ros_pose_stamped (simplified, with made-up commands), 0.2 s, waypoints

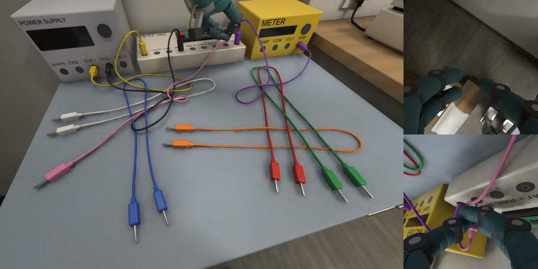R 594 -188 77, 38 -58 -72, 65 72 -24, 0, tips 0 -5 144, 12 -4 142, -12 13 149. L 449 424 239, 14 31 -94, 53 -82 -20, 18, tips 0 18 146, 12 -18 147, -12 -17 147. Base. Head -15 52. Camera 181 -19 236, 59 -15 -79, -25 -97 0
right_pose: {position: {x: 0.5939, y: -0.1878, z: 0.0767}, orientation: {x: 0.292, y: 0.880, z: -0.232, w: 0.293}}
right_gripper: {position: 0.0000}
right_thumb: {thumb_x: 0.0000, thumb_y: -0.0052, thumb_z: 0.1437}
right_index: {index_x: 0.0115, index_y: -0.0043, index_z: 0.1417}
right_middle: {middle_x: -0.0115, middle_y: 0.0135, middle_z: 0.1487}
left_pose: {position: {x: 0.4490, y: 0.4240, z: 0.2392}, orientation: {x: -0.948, y: -0.266, z: -0.109, w: 0.133}}
left_gripper: {position: 0.0184}
left_thumb: {thumb_x: 0.0000, thumb_y: 0.0183, thumb_z: 0.1459}
left_index: {index_x: 0.0115, index_y: -0.0175, index_z: 0.1470}
left_middle: {middle_x: -0.0115, middle_y: -0.0169, middle_z: 0.1465}
base: {forward: 0.0000, left: 0.0000, turn_left: 0.000}
head: {pan: -0.254, tilt: 0.913}

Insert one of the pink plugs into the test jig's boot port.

right_pose: {position: {x: 0.5936, y: -0.1888, z: 0.0717}, orientation: {x: 0.289, y: 0.881, z: -0.229, w: 0.297}}
right_thumb: {thumb_x: 0.0000, thumb_y: 0.0113, thumb_z: 0.1347}
right_index: {index_x: 0.0115, index_y: -0.0088, index_z: 0.1392}
right_middle: {middle_x: -0.0115, middle_y: -0.0100, middle_z: 0.1382}
left_pose: {position: {x: 0.4491, y: 0.4240, z: 0.2390}, orientation: {x: -0.948, y: -0.266, z: -0.108, w: 0.133}}
left_gripper: {position: 0.0188}
left_thumb: {thumb_x: 0.0000, thumb_y: 0.0181, thumb_z: 0.1459}
left_index: {index_x: 0.0115, index_y: -0.0182, index_z: 0.1469}
left_middle: {middle_x: -0.0115, middle_y: -0.0178, middle_z: 0.1467}
base: {forward: 0.0001, left: 0.0001, turn_left: 0.000}
head: {pan: -0.251, tilt: 0.912}
